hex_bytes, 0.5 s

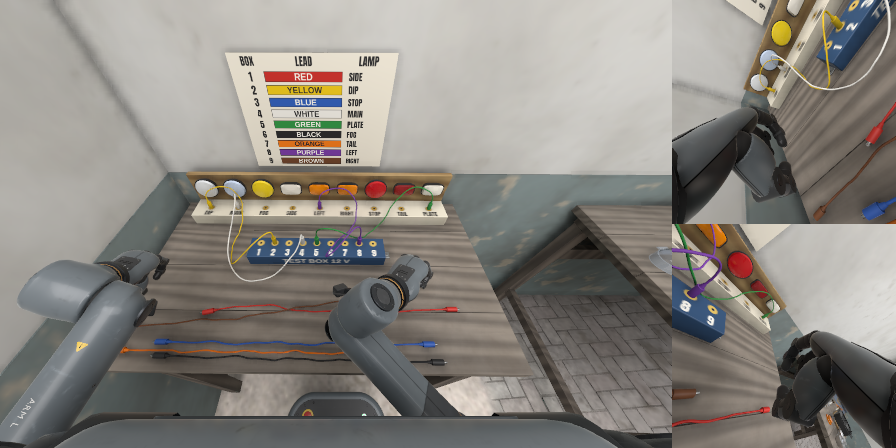R 180 489 244, 47 88 8, 48 -33 81, 10, tips 17 28 108, 26 65 109, 6 44 75, -13 40 67. L -435 486 239, -40 91 -2, 0 -2 -100, 11, tips 17 -27 107, 26 -65 109, 6 -44 75, -13 -40 67. Base. Head 0 49. Camera 631, 0 75 66, 100 0 0

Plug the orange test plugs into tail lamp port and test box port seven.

7A22C49657244B844DE5C8008008008008008008008008008008008005B3BE3C518DA40857FE37800800800800800800800800800800800800800800800800800
